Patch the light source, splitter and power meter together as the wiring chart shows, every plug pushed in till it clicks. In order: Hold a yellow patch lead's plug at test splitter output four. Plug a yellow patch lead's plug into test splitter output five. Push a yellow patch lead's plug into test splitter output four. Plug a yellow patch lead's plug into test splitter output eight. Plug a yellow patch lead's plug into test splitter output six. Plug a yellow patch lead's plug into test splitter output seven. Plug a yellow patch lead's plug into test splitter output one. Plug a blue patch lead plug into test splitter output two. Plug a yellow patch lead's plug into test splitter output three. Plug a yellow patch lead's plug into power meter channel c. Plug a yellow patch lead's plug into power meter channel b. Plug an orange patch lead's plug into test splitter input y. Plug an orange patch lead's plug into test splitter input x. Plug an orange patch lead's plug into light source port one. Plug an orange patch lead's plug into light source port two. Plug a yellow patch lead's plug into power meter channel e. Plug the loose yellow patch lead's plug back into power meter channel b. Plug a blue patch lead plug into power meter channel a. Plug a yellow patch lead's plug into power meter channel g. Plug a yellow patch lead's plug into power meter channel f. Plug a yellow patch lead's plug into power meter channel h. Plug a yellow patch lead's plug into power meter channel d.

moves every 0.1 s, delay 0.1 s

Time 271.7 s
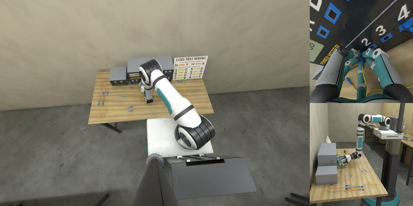C565 R466724413475530592490594467024t500482644i517495646m513518649r488516648l484494647e490604344

Rt500500501m504505499r497505499
Ri501499501m504505499r497505499
Rm504505499r497505499
Rm504505499r496505499
Rm504505498r496506499
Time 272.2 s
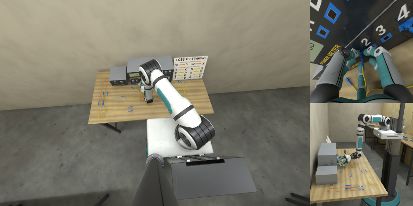C565 R466724413475530592490594467036t500482646i521493647m518525648r483523647l479493647e490604344

Rm504505499r495507500
R501498497
R503492488m501502500
R505485479
R506482474
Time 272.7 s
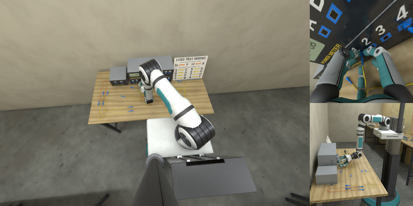C565 R467723411475530592490594466047t500482646i521493647m523531647r478531647l479493647e489602343

R506483476
R504489485
hold
hold
R501499500
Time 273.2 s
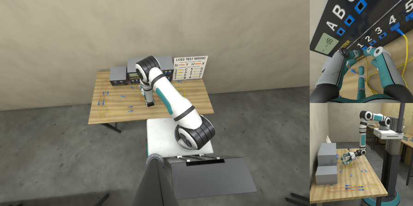C565 R468716402475530592490594466048t500482646i521493647m522531647r477531647l479493647e487596341

R501498498t500488501i530490506m502503498r498503498l470490507
R497493493496499503500t500479494i589471485m500500494r500500494l411471485
R493488488491499506500t500486490i585472480m498497490r502497490l415472480
R491487485485501510500t500497487m496494488r505494488
R491488484480503514500t500505492i519494485m495492492r505493492
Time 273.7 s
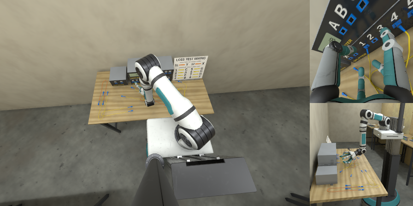C565 R467714400473535590487591461057t500466641i594469644m522530641r478530641l407470644e487591339

R490490483477504516500t500508496m494492496r506492496
R490492482476505515500m494491499r506491499
R489494481476507514500m497495499r503496499
R488496480476508513500t500503500m497496500r503496500
R487498480475509511500t500503500m498497500r502497500
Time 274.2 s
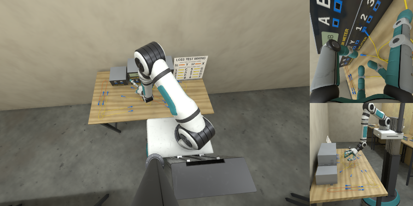C565 R460711390467560573460561432033t500474633i609465633m514519633r486519633l388463630e491572333

R486498480475510510500t500504500m498498500r502497500
R486498479475511508500t500502499m499500499r500500499
R486498478475512505500t500504498i503499497m498498498r501498498l501501501
R484498477475514502500t500501500i504499496m500499500r501499500l499500500
R484499477477514500500t500501500m500499500
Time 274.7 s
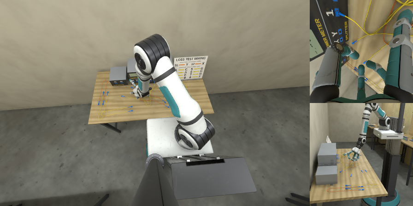C565 R452711378467582547437517424026t500478632i609465633m512516632r488517632l388463630e493562326

R488499482483511499500t500503499i502499498m498498499r502498499l503501503
R493498489490507498500t500501500i504499496m500500501r500500501l501500500
R496499492493505497500
R497499493495503498500t500499501i504499496m501501501r499501501l497499497
R498499495498502499500l498499498
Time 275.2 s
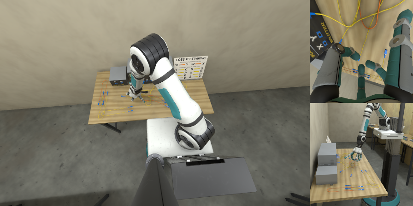C565 R446711370476593527424499436022t500481632i609465633m511515632r489515633l391464632e491560322

hold
R501499499500500500500l496499496
hold
hold
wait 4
R499502496497502500500
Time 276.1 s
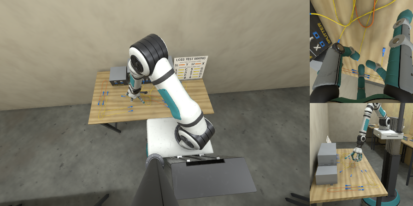C565 R446711369477594525423498437024t500480632i609465633m512516633r488516633l390464632e490560322

R496505492493504500500
R494507489490506498500
R493507488489509497500
R492507488488511495500
R491508487488511492500
